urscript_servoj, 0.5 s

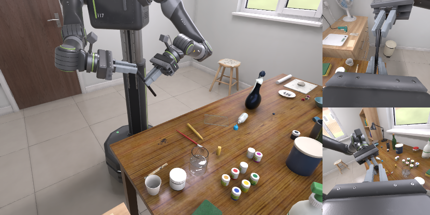R joints 61 -17 36 73 -92 -75, 535 224 373, -45 85 -27, 89 41 -21, 14. L joints 0 39 119 65 -58 -26, 500 263 311, 64 -56 -53, -68 -74 -4, 9. Torso joints 846. Camera 1149 444 626, -83 -16 -54, -19 98 0
servoj([1.0573, -0.2988, 0.6253, 1.2658, -1.6027, -1.3058]) # right
rq_move(224) # right
servoj([0.0002, 0.6886, 2.0857, 1.1340, -1.0085, -0.4578]) # left
rq_move(234) # left
set_torso([0.846])

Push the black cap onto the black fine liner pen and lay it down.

servoj([1.0361, -0.3176, 0.6007, 1.2441, -1.5801, -1.3436]) # right
rq_move(255) # right
rq_move(254) # left
